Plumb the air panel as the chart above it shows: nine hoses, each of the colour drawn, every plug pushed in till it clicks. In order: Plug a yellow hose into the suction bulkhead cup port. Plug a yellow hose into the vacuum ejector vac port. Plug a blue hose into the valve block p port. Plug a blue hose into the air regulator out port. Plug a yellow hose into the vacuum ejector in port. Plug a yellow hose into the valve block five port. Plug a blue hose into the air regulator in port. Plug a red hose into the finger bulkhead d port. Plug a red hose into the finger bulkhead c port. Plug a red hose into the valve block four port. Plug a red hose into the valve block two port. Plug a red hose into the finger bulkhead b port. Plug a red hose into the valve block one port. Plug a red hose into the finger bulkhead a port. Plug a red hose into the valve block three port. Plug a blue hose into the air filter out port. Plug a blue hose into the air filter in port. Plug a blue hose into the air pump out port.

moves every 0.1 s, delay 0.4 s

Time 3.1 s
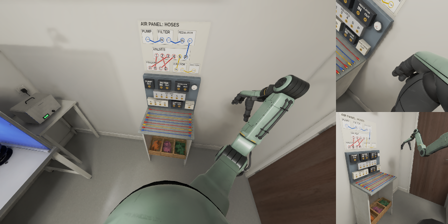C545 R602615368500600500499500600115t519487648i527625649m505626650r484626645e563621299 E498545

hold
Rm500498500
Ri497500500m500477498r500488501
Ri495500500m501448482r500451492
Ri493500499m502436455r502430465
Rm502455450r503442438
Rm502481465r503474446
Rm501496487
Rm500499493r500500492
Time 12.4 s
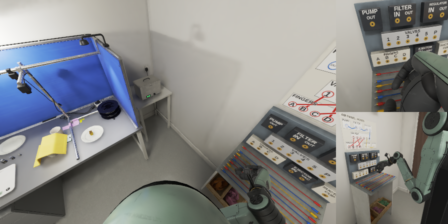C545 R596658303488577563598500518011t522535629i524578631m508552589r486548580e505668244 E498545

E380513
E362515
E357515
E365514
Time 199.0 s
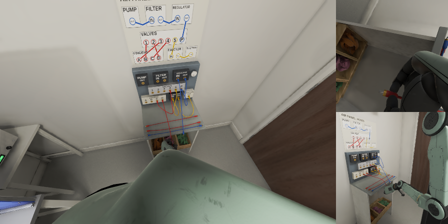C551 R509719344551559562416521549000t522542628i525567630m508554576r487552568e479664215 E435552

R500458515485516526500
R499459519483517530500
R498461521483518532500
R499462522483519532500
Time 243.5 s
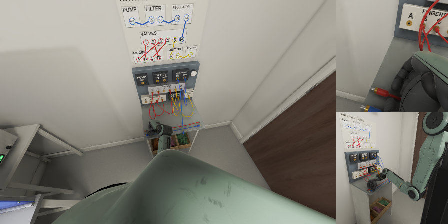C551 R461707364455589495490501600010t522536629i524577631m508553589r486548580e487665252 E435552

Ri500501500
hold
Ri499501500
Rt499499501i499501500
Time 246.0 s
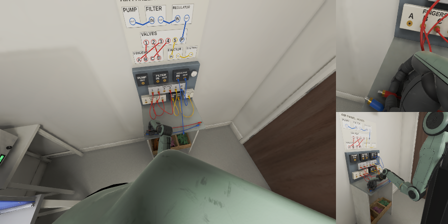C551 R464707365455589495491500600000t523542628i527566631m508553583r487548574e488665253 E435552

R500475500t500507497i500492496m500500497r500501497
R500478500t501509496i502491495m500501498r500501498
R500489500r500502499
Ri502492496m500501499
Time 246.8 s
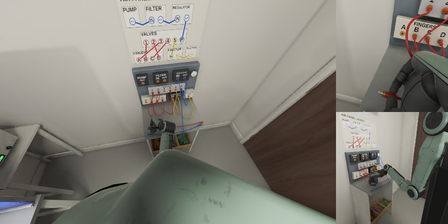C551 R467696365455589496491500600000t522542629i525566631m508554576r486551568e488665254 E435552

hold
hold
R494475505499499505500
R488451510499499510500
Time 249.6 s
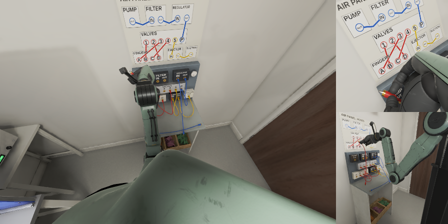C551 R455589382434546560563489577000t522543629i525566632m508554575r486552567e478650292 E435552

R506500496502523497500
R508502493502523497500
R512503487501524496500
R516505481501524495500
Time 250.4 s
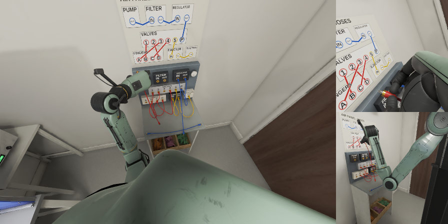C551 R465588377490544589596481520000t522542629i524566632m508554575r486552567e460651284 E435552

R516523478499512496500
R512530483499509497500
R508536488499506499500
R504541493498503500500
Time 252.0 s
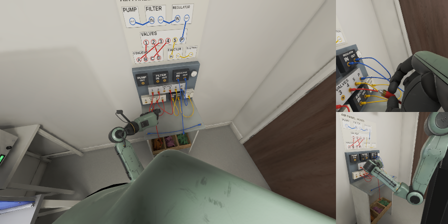C551 R475651367511556582597478502000t519543629i526565632m508554575r486552567e479665250 E435552

R479523534491498499500
R481523536491499499500
R484524537491500498500
R487524537491501498500
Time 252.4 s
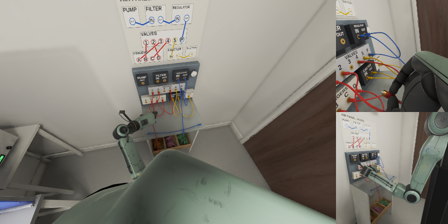C551 R466666379504566575597480512000t519543629i525565632m508554575r486552567e474663259 E435552

R490522535492502499500
R493520533493502499500
R496517531494501499500
R497514531496501500500
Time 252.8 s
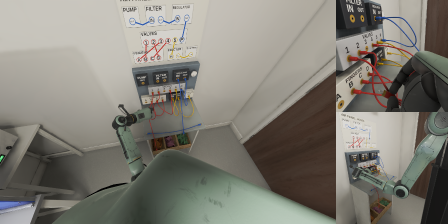C551 R459678394506575566597479514000t519542629i525566632m508554575r486552567e466657276 E435552

R498509522497501500500
R499503510
hold
Rt504514493i503486491
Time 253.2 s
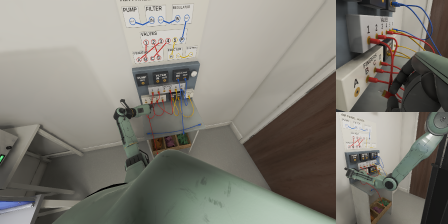C551 R457687408509581558597479513000t520542629i525566632m508554575r486552567e460646292 E435552

Rt504509496i502490495
hold
hold
R500500501i502490494
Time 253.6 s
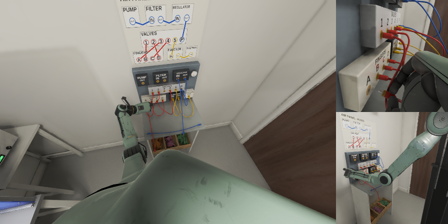C551 R456689412510582557597479513000t520542629i525566632m508554575r486552567e459644295 E435552

hold
hold
hold
hold
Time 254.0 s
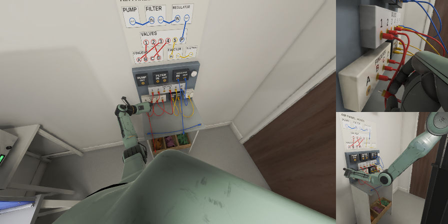C551 R456689412510582557597479513000t521542629i525565633m508554575r486552567e459644295 E435552

hold
hold
R499503504500499500500
R499506507500498500500
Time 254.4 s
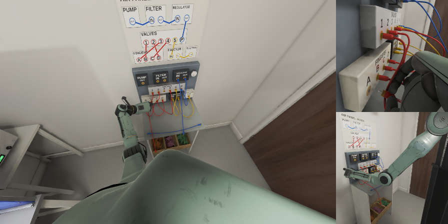C551 R456689413510582557597479513000t521542629i526565633m508554575r486552567e459644295 E435552

R499504509
R498501509
R498499508
R498499506
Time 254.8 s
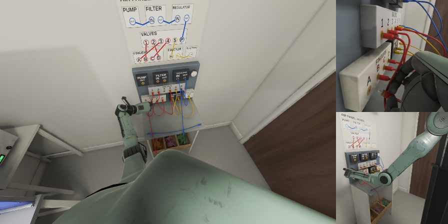C551 R456689414509582557597479514000t521542630i526565633m508554575r486552567e458643296 E435552

R498497503
R498494502t502511495
R497493501t503512494i501488492r500500501
R497492501t503514493i501486491
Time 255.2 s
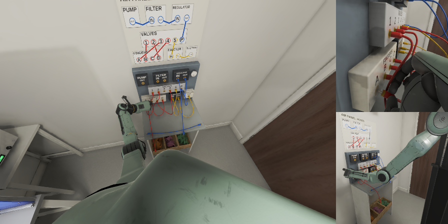C551 R455690417509582557597479515000t521542630i526565633m508554575r486552567e457640300 E435552

R497494501t503515492i502485490
Rt504517491i502483488
Rt504518490i501482487
hold
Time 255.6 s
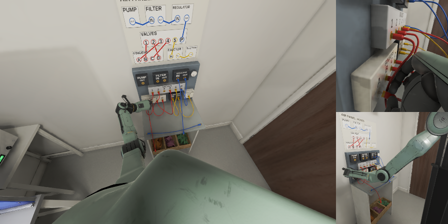C551 R455689418509582557597479515000t520542629i525566633m508554575r486552567e457640300 E435552

R499498501
Rt505521488i504479485
R497497503t506525485i505476482
R495497505i505475481
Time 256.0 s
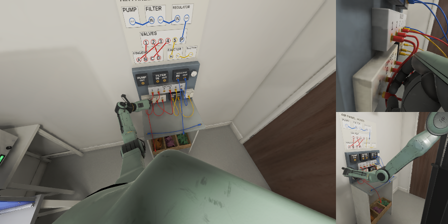C551 R454688418509582557597479515000t520543629i525566633m508554575r486552568e457640300 E435552

R494497507
R495497507501499500500t506525485
R495498507
R496499506
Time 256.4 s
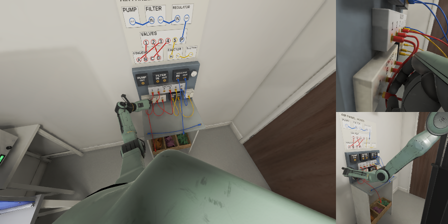C551 R454687418509582556597479514000t519543629i524566633m508554575r486552568e456639301 E435552

R496498505
R496498505
R496497506
hold
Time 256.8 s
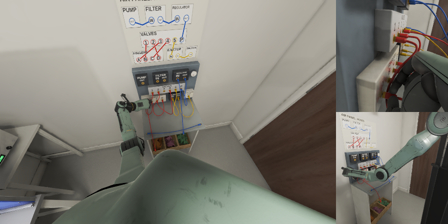C551 R454687420509582557597479514000t519543629i524566633m508554575r486552568e456637302 E435552

hold
R495498506
hold
hold
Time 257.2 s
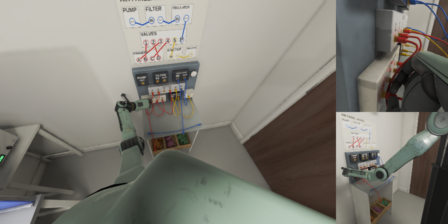C551 R454687420509582557597479514000t519544629i524566634m508554575r486552568e456637303 E435552

hold
R498500501500500500500t507522487i506477483m500500501r500499501
R497498501500499500500t505512493i503488490m500499506r500498505
Rt504500498i500503496m500498509r500499508
R497497500t503495500i499508497m500500507r500498509
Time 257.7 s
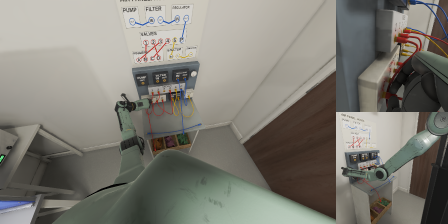C551 R454687420509582557597479514000t519544629i524567634m508554575r486552568e455637303 E435552

R498491499t503493500i499508498m500500508r500498507
R500487495i499507500
R502484490t500498500i499504500
R504484487
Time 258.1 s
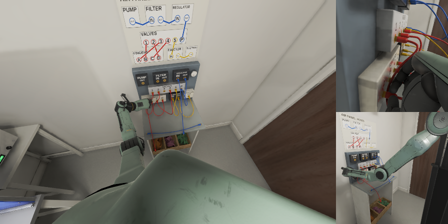C551 R453687420509582557597479515000t521543628i525569631m508552583r487550574e456637302 E435552

R503490491
Ri499500500
Ri500499500
hold
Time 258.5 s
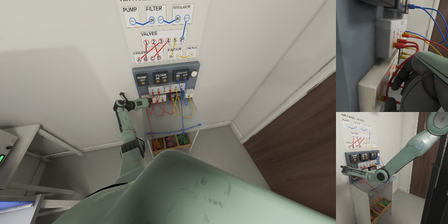C551 R453682417509582557597479515008t523538628i523577630m508552589r487548579e457641297 E435552

Ri500499500
hold
R501499499i500499500
R501498499
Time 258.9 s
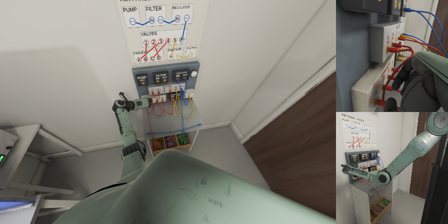C551 R454680415509582557597479515008t522538628i524576630m508552589r487548579e458642297 E435552

Ri500499501
hold
hold
hold
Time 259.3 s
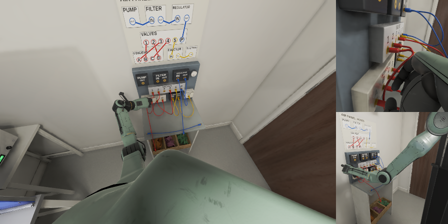C551 R454680415509582557597479515007t522538628i524575630m508552589r487548579e458642297 E435552

R501498491499494500500t500497500i499504500
R503496482497489501500i499505500
R504495477496487501500
R503494478496486501500
R503497478496486501500i500500499
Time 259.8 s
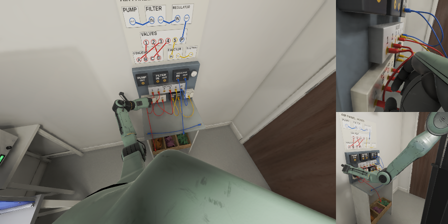C551 R454679415508582557596479516006t522538628i524574631m508552589r487548579e459644294 E435552

R503496477496485501500i500499499
R504494471495482501500
R505493466494479501500i500499500
R505493465493477501500
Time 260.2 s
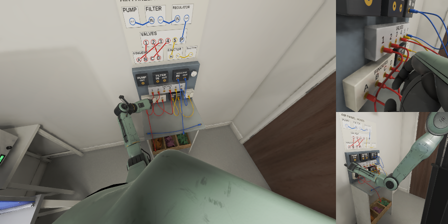C551 R455677405496585552591482537012t522535628i523579631m508552589r487548579e466654282 E435552

R504492462493474501500
R504493459493471500500
R504495458494470497500
R504496459495469494500
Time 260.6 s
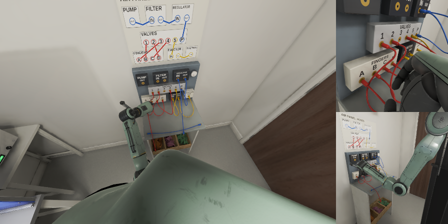C551 R456675391481589542577487562011t522535628i523578630m508552589r487548579e475661269 E435552

R502499460496468492500
R501502462499467489500
R501505464501466487500
R500506465502467486500
